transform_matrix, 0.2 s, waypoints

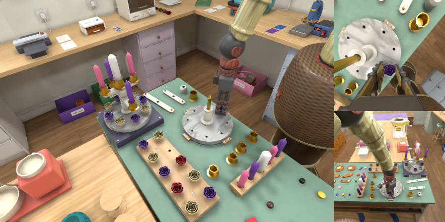R 451 184 59, 0 0 -100, 0 -100 0, 34. Camera 468 812 639, 25 -67 -70, -96 -28 -7
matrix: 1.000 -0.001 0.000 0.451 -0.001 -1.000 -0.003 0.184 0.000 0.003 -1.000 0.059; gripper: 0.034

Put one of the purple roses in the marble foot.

matrix: 1.000 -0.001 0.002 0.450 -0.001 -1.000 -0.002 0.183 0.002 0.002 -1.000 0.052; gripper: 0.028
